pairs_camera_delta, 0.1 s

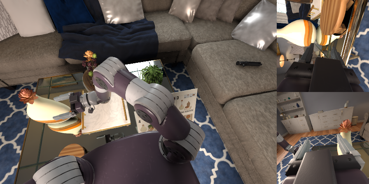R -392 78 641, -96 27 -12, -29 -81 50, 94. L -526 485 741, 0 -56 83, 0 83 56, 60. Base. Camera 979, 0 -54 -84

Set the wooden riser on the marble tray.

R: position x=+0 y=+0 z=+0 rotation rx=+0.0 ry=+0.0 rz=+0.0 | L: position x=+0 y=+0 z=+0 rotation rx=+0.0 ry=+0.1 rz=+0.0 | base forward=+15 left=-52 turn_left=+4.5
